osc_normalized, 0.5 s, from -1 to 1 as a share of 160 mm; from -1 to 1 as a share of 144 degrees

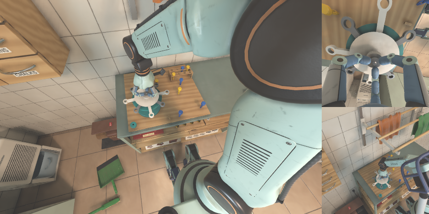R 399 183 145, 0 1 -100, -94 33 0, 21, tips 0 -20 133, 16 8 132, -16 9 132. Base. Camera 53 194 596, 48 -12 -87, -25 -97 0

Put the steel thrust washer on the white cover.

[0.000, 0.000, -0.018, 0.000, 0.000, 0.000, 0.76, 0.000, -0.015, 0.011, 0.022, 0.012, 0.016, -0.019, 0.012, 0.016, 0.000, 0.000, 0.000]
